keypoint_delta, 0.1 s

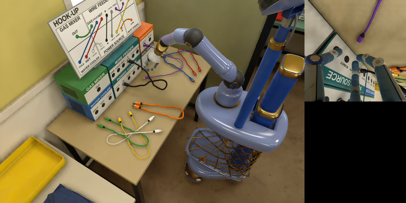R -77 1012 1161, -51 86 -2, 3 0 -100, 29, tips 0 -43 147, 10 6 146, -10 6 147. Base. Camera 1911, -3 76 64, 100 4 0

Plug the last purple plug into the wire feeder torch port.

R498529493499500497499501506t500500500i500500500m500500500 B500500500
